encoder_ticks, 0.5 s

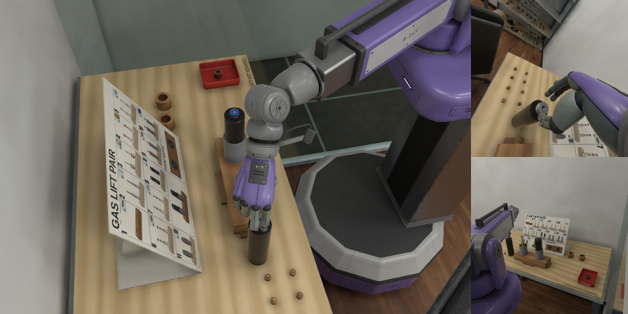R joints -26 86 65 29 -59 -50, 568 356 947, 1 2 -100, 38 93 2, 37, tips 15 22 121, 24 75 123, 6 74 123, -9 31 78, -18 32 70. Torso joints 680. Base. Camera 705 777 1709, -12 -60 -79, -98 20 -1
1749,3031,65,2375,1375,1475,37,15,22,121,24,75,123,6,74,123,-9,31,78,-18,32,70,680,0,0,2048

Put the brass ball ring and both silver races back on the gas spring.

1749,3003,67,2384,1399,1459,37,15,21,122,24,73,123,6,73,123,-8,31,78,-18,33,70,680,0,0,2048
